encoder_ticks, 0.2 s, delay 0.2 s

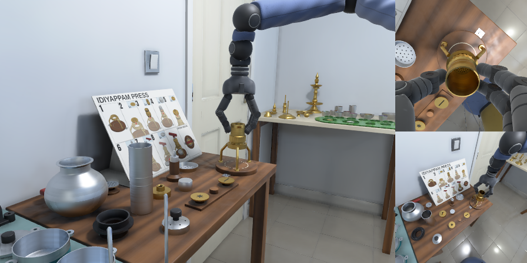R joints 127 52 -126 119 -74 16 -65, 656 -339 152, 0 1 -100, -78 -62 0, 44, tips 0 -33 177, 15 33 178, -15 32 178. Torso joints 624. Base. Camera 183 575 355, 56 -80 -21, -82 -58 1
3488,2635,611,3406,1210,2228,1305,44,0,-33,177,15,33,178,-15,32,178,624,0,0,2048

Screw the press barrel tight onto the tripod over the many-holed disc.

3479,2637,622,3404,1201,2226,1533,25,0,-8,167,15,12,172,-15,11,172,625,0,0,2048
